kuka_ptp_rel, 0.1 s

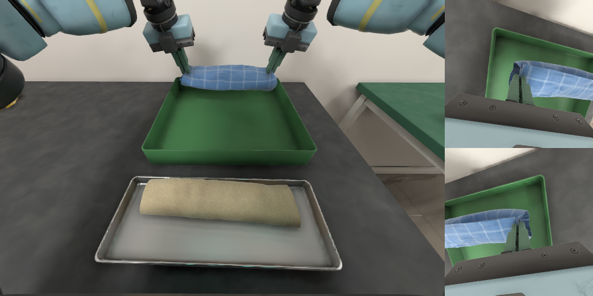R joints 149 17 -99 51 -74 82 33, 730 -147 133, 28 15 -95, 3 -99 -15, 2. L joints 148 13 -98 47 -75 82 33, 733 115 131, 28 -16 -95, -5 -99 15, 3. Torso joints 218. Base. Head 0 49. Camera 250 0 312, 66 0 -75, 0 -100 0

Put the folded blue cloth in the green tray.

R: PTP_REL {A1 -0.97, A2 -1.45, A3 -0.01, A4 -3.01, A5 0.09, A6 0.31, A7 -1.85}
R: GRIP(0.2)
L: PTP_REL {A1 -0.84, A2 -0.84, A3 -0.02, A4 -2.12, A5 -0.09, A6 -0.35, A7 -1.30}
L: GRIP(0.0)
